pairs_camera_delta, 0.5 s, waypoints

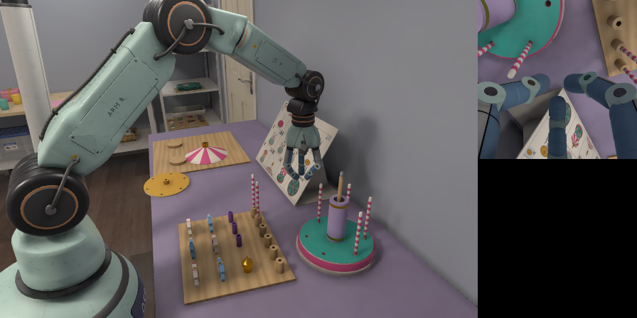R 178 42 867, 6 90 43, -78 -22 58, 17, tips 0 -17 146, 14 8 146, -14 8 146. Base. Camera 616, -5 -90 -42

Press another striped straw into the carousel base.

position x=-126 y=+10 z=+34 rotation rx=-0.3 ry=+1.6 rz=+1.5 grip=-1 thumb thumb_x=+0 thumb_y=+0 thumb_z=+0 index index_x=+0 index_y=+0 index_z=+0 middle middle_x=+0 middle_y=+0 middle_z=+0 | base forward=+0 left=+0 turn_left=+0.0
